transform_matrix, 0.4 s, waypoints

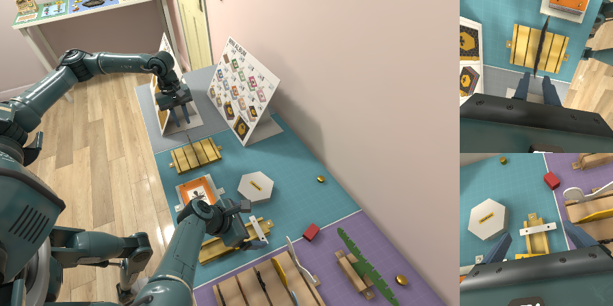R 567 -168 67, 64 -2 -77, -2 -100 1, 107. L 509 254 140, 4 -17 -98, -100 2 -5, 26. Base. Camera 434 -433 711, 22 62 -75, 91 -40 -7
right matrix: 0.765 -0.022 0.644 0.567 -0.013 -1.000 -0.018 -0.168 0.644 0.005 -0.765 0.067; gripper: 0.107
left matrix: -0.032 -0.999 0.042 0.509 -0.984 0.024 -0.175 0.254 0.174 -0.046 -0.984 0.140; gripper: 0.026
base: 0.000 0.000 0.000

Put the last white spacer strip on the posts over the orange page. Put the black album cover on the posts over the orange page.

right matrix: 0.760 -0.022 0.650 0.585 -0.015 -1.000 -0.016 -0.167 0.650 0.002 -0.760 0.028
left matrix: -0.032 -0.999 0.042 0.510 -0.984 0.024 -0.175 0.251 0.174 -0.047 -0.984 0.083
